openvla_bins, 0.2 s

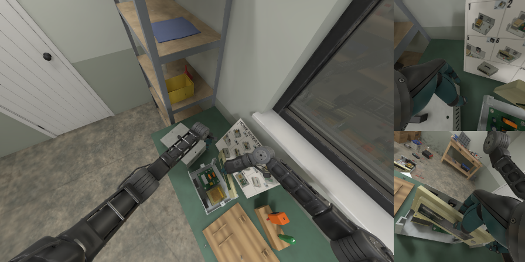R 168 219 704, -9 47 88, -97 14 -18, 15, tips 15 31 124, 18 60 125, 7 61 124, -10 43 56. L 81 98 859, 7 81 59, -34 57 -74, 26, tips 15 -18 124, 15 -76 125, 6 -43 74, -10 -40 66. Base. Head 11 59. Camera 946, 0 -52 -86

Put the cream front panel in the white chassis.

129 130 133 128 124 124 2 128 128 128 128 128 128 128 128 128 128 128 128 128 128 128 128 128 128 70 128 128 128 128 128 128 128 128 128 128 128 128 128 128 128 128 128
